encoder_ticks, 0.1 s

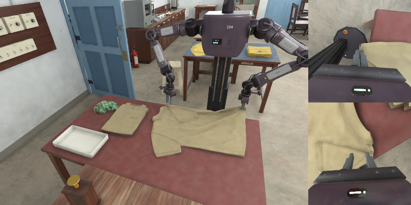R joints 52 79 -120 113 -14 -32 -48, 249 -347 81, 18 -2 -98, -49 -87 -8, 37. L joints 41 60 -124 119 -16 -50 31, 115 212 61, 0 -1 -100, 100 4 0, 2. Torso joints 941. Base. Camera 1441 124 932, -74 -38 -55, -41 91 -7
2641,2950,680,3338,1890,1687,1506,37,2514,2726,632,3397,1871,1479,2401,2,941,0,0,2048

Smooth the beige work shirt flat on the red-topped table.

2648,2906,715,3329,1815,1669,1653,41,2514,2726,631,3398,1873,1479,2400,2,941,0,0,2048
